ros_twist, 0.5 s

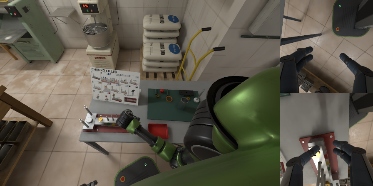R 409 -99 915, 1 9 -100, -82 56 4, 34, tips 0 -27 146, 12 25 146, -12 25 146. L 138 216 893, 27 -2 -96, -96 7 -27, 70, tips 0 44 145, 12 -43 147, -12 -43 147. Base. Head -28 54. Camera 94 -35 1731, 51 -27 -81, -47 -88 0

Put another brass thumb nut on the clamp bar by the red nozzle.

right_twist: {linear: {x: 0.051, y: 0.043, z: 0.000}, angular: {x: 0.00, y: 0.00, z: 0.00}}
right_gripper: {position: 0.030}
right_thumb: {thumb_x: 0.000, thumb_y: -0.002, thumb_z: -0.001}
right_index: {index_x: 0.000, index_y: 0.000, index_z: 0.000}
right_middle: {middle_x: 0.000, middle_y: 0.000, middle_z: 0.000}
left_twist: {linear: {x: -0.001, y: 0.001, z: 0.000}, angular: {x: 0.00, y: 0.00, z: 0.00}}
left_gripper: {position: 0.070}
left_thumb: {thumb_x: 0.000, thumb_y: 0.000, thumb_z: 0.000}
left_index: {index_x: 0.000, index_y: 0.000, index_z: 0.000}
left_middle: {middle_x: 0.000, middle_y: 0.000, middle_z: 0.000}
cmd_vel: {linear: {x: 0.000, y: 0.000}, angular: {z: 0.000}}
head: {pan: 0.00, tilt: 0.00}
